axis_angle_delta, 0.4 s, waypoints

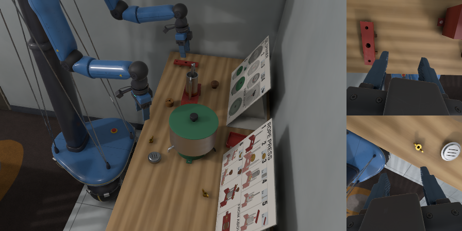R 465 -299 153, 0 0 -100, 65 -76 0, 58. L 572 169 170, 15 -2 -99, -15 -99 0, 56. Base. Camera 775 -1198 1083, -14 69 -71, 98 19 0

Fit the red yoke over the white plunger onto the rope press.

right position: 0.0 0.0 0.0
left position: -1.6 11.4 -9.6; rotation: 0.08 0.79 0.60 11.0
base: 0.0 0.0 0.0
